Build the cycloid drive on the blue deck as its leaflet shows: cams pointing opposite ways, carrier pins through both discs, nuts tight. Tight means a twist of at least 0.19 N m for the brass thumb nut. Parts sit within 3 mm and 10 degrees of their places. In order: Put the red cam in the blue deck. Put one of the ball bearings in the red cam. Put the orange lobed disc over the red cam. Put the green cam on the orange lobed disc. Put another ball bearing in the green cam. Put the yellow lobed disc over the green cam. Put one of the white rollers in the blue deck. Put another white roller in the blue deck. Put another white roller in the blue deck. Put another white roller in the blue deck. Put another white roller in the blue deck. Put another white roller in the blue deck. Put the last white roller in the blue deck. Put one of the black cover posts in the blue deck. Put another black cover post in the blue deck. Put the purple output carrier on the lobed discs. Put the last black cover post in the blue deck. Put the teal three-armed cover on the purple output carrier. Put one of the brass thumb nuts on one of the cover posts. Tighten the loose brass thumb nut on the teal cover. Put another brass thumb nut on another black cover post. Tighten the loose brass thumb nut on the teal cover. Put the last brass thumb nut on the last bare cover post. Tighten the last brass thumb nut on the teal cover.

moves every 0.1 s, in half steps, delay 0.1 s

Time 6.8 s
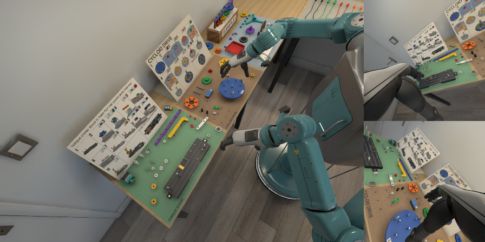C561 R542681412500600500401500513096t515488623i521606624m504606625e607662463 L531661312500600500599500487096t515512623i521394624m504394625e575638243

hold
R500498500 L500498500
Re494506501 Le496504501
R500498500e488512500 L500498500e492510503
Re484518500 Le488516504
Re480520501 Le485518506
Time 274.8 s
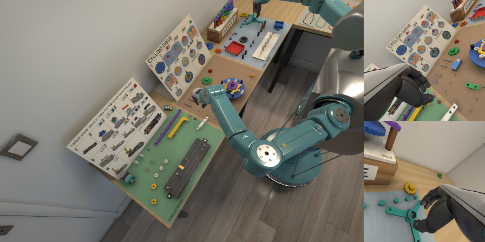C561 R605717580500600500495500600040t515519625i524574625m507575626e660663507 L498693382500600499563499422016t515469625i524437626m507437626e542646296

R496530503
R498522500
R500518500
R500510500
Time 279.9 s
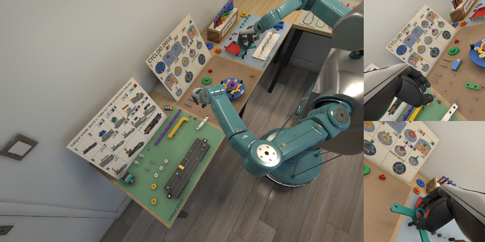C561 R563697475500600500433500574022t515524624i524562625m506561625e638650499 L498693382500600499563499422016t515469625i524437626m507437626e542646296

R461498397500480502500
R461500395500480500500
R459500395498480500500e433494445
R461500395498480500500
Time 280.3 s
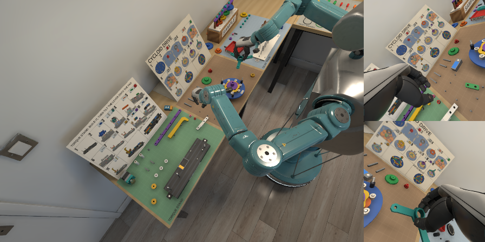C561 R555697453500600500423500564022t515524624i524562625m506561625e624650488 L498693382500600499563499422016t515469625i524437626m507437626e542646296

R461500397500480502500
R463500398500480502500
R464502406500482500500
R468506418498484500500e461500443
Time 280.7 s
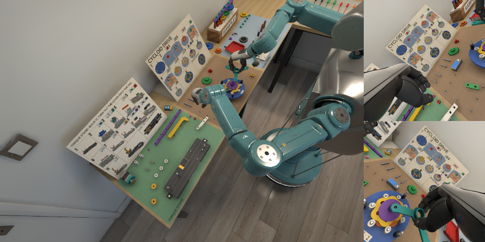C561 R547697431500600500414500552022t515524624i524562625m506561625e612650475 L498693382500600499563499422016t515469625i524437626m507437626e542646296

R480514446498490500500
R492518475500494502500
R497514492
hold
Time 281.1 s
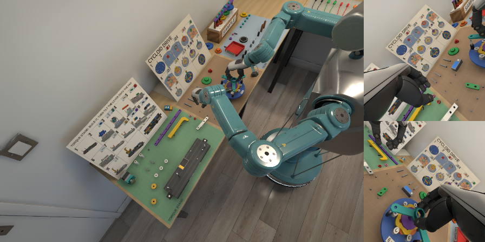C561 R543700421500600500411500546022t515524624i524562625m506561625e608651470 L498693382500600499563499422016t515469625i524437626m507437626e542646296

Rt500512497
hold
hold
hold
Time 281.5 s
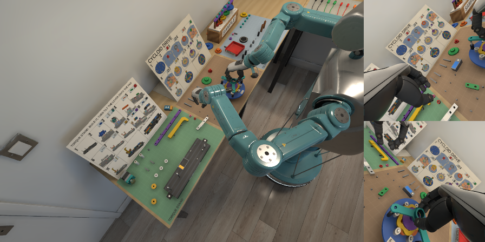C561 R543700421500600500411500546022t514524624i524562625m506562625e608651470 L498693382500600499563499422016t515469625i524437626m507437626e542646296

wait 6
R500502500
R498504500502498502500
R498504502
R498504500
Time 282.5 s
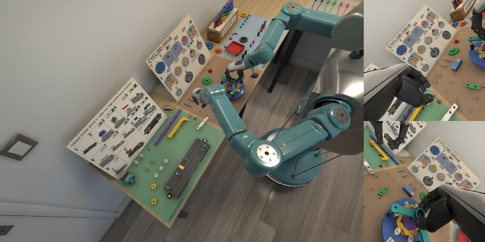C561 R542700421499600501411499545022t514524624i524562625m506562625e608651470 L498693382500600499563499422016t515469625i524437626m507437626e542646296

hold
R500502500
R500502500
R500504500
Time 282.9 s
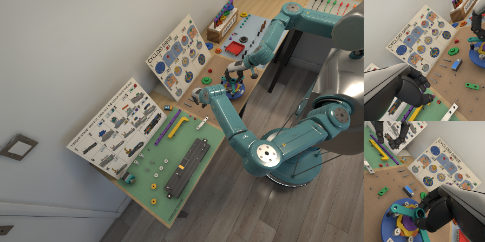C561 R542701422499600501411499545022t514524624i524562625m506562625e608652470 L498693382500600499563499422016t515469625i524437626m507437626e542646296

R500506500
R500508500
R500510500
R500510500
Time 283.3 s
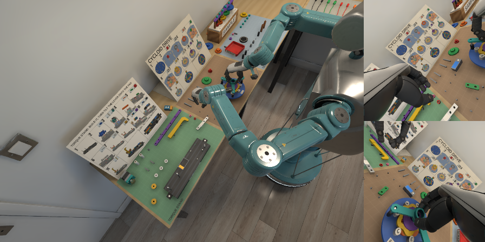C561 R542702422499600501411498545022t514524624i524562625m506562625e608653470 L498693382500600499563499422016t515469625i524437626m507437626e542646296

R500508500
hold
hold
hold
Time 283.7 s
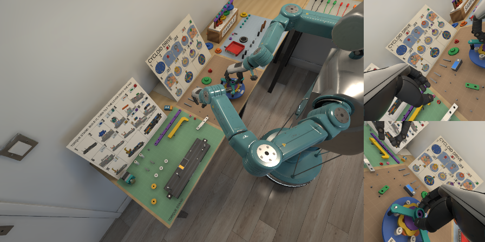C561 R542704422499600501411499545022t514524624i524562625m506562625e608653470 L498693382500600499563499422016t515469625i524437626m507437626e542646296

R500500500t500506499i499497499m500497499
Rt500501500i500499500m500499500
Rt500499500i500501500m500501500
Rt500499500i500502500m500502500
Rt500498500i500503500m500503500
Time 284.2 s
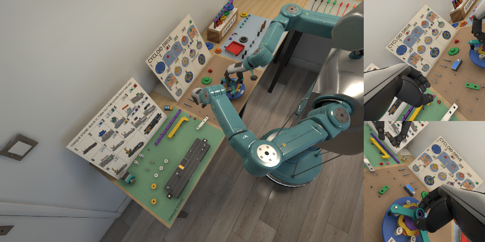C561 R542704422499600501411499545026t514522624i524564626m506563626e608653470 L498693382500600499563499422016t515469625i524437626m507437626e542646296

Rt500498500i500503500m500503500
Rt501496500i500507500m500508500
Rt501498500
Rt501501500
